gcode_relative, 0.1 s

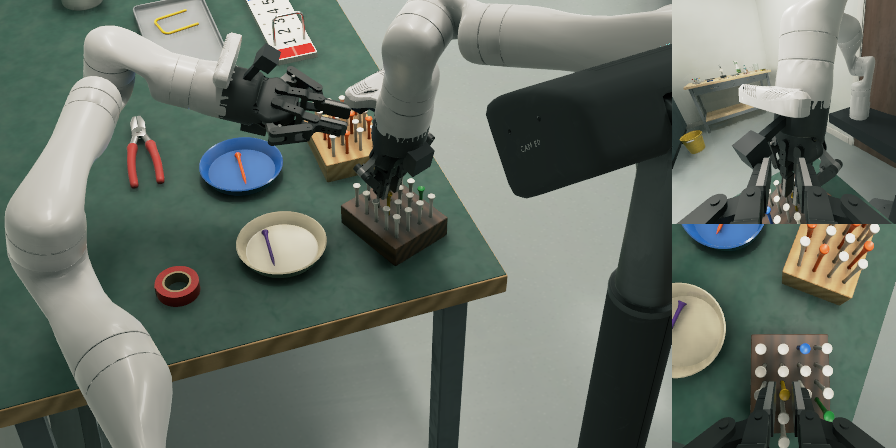R 622 39 102, 25 8 -96, 47 -88 5, 15. L 650 114 208, -31 -92 -22, -93 35 -15, 24. Camera -556 293 1145, 72 -11 -68, -18 -98 -3

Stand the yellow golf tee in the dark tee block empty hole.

T1 G91 G1 X-0.9 Y0.0 Z10.6
